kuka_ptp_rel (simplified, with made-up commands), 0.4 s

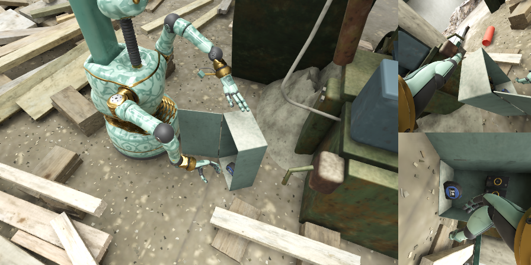R joints 95 14 5 98 -30 61 -62, 467 -174 109, 67 -26 -70, 47 87 12, 58, tips 13 4 105, 18 74 105, 4 75 106. L joints 159 -13 13 88 34 -27 -35, 469 6 424, 12 -7 -99, -86 49 -14, 25, tips 46 -87 62, 22 -121 81, 4 -129 86. Torso joints 6. Camera 618 -674 1131, -24 56 -80, 93 38 -1

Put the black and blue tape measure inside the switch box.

END
